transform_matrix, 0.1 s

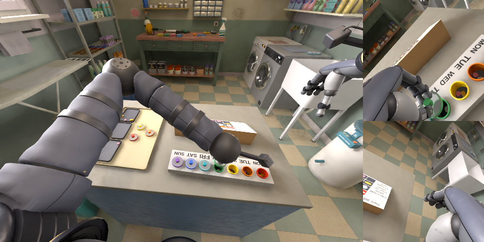R 568 -223 339, 0 0 -100, 100 0 0, 96, tips 15 -12 123, 21 106 124, 4 106 125, -13 107 122, -28 104 102. L 448 -20 101, 0 0 -100, -100 2 0, 8, tips 15 -35 124, 24 -59 126, 6 -57 125, -10 -42 56, -22 -42 51. Base. Head 20 42. Camera 129 27 556, 70 25 -67, 34 -94 0
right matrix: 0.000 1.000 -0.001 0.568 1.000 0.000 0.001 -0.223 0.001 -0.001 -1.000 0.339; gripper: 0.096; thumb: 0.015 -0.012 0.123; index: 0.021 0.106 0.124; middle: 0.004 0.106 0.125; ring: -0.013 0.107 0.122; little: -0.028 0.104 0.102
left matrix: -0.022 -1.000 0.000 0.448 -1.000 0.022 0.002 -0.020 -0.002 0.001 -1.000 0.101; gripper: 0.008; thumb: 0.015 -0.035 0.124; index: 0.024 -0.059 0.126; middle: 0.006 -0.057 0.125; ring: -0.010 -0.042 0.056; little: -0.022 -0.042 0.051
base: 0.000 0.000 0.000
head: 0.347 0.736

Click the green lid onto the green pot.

right matrix: 0.000 1.000 -0.001 0.568 1.000 0.000 0.000 -0.222 0.000 -0.001 -1.000 0.339
left matrix: -0.023 -1.000 0.000 0.448 -1.000 0.023 -0.002 -0.021 0.002 0.000 -1.000 0.087; gripper: 0.000; thumb: 0.016 -0.046 0.121; index: 0.023 -0.052 0.124; middle: 0.006 -0.052 0.123; ring: -0.011 -0.043 0.056; little: -0.021 -0.042 0.051
